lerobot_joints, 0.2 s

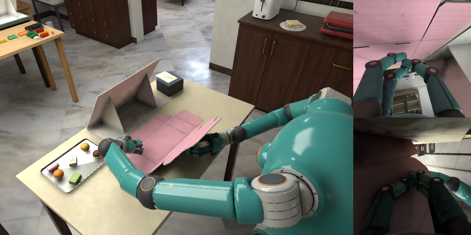R joints 42 47 -50 118 -34 -8 -15, 461 25 90, 53 85 -3, -85 53 -2, 0, tips 0 0 142, 12 -2 144, -12 -2 144. L joints 84 41 -58 45 -55 58 -2, 689 98 43, 18 -76 -62, 98 7 20, 0, tips 0 -12 136, 12 -19 143, -12 5 142. Torso joints 414. Base. Camera 48 659 897, 46 -61 -64, -80 -60 1
{"right_j1.pos": 41.6, "right_j2.pos": 46.9, "right_j3.pos": -50.4, "right_j4.pos": 117.5, "right_j5.pos": -33.8, "right_j6.pos": -8.1, "right_j7.pos": -15.2, "right_grip.pos": 0, "right_thumb_x.pos": 0.0, "right_thumb_y.pos": 0.2, "right_thumb_z.pos": 142.1, "right_index_x.pos": 11.5, "right_index_y.pos": -1.9, "right_index_z.pos": 144.0, "right_middle_x.pos": -11.5, "right_middle_y.pos": -2.0, "right_middle_z.pos": 144.0, "left_j1.pos": 84.1, "left_j2.pos": 41.2, "left_j3.pos": -57.9, "left_j4.pos": 44.6, "left_j5.pos": -55.4, "left_j6.pos": 58.2, "left_j7.pos": -1.6, "left_grip.pos": 0, "left_thumb_x.pos": 0.0, "left_thumb_y.pos": -12.2, "left_thumb_z.pos": 136.5, "left_index_x.pos": 11.5, "left_index_y.pos": -18.6, "left_index_z.pos": 142.9, "left_middle_x.pos": -11.5, "left_middle_y.pos": 4.8, "left_middle_z.pos": 142.0, "t1.pos": 413.7, "forward.pos": 0.0, "left.pos": 0.0, "turn_left.pos": 0.0}

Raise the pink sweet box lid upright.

{"right_j1.pos": 41.5, "right_j2.pos": 46.7, "right_j3.pos": -50.4, "right_j4.pos": 117.3, "right_j5.pos": -33.9, "right_j6.pos": -8.0, "right_j7.pos": -15.3, "right_grip.pos": 0, "right_thumb_x.pos": 0.0, "right_thumb_y.pos": 15.2, "right_thumb_z.pos": 132.1, "right_index_x.pos": 11.5, "right_index_y.pos": -13.5, "right_index_z.pos": 137.5, "right_middle_x.pos": -11.5, "right_middle_y.pos": -13.6, "right_middle_z.pos": 137.4, "left_j1.pos": 82.2, "left_j2.pos": 43.2, "left_j3.pos": -56.5, "left_j4.pos": 46.8, "left_j5.pos": -57.2, "left_j6.pos": 51.1, "left_j7.pos": -5.1, "left_grip.pos": 0, "left_thumb_x.pos": 0.0, "left_thumb_y.pos": -22.2, "left_thumb_z.pos": 129.0, "left_index_x.pos": 11.5, "left_index_y.pos": -15.8, "left_index_z.pos": 142.6, "left_middle_x.pos": -11.5, "left_middle_y.pos": 19.5, "left_middle_z.pos": 132.4, "t1.pos": 413.8, "forward.pos": -0.3, "left.pos": -0.2, "turn_left.pos": 0.0}
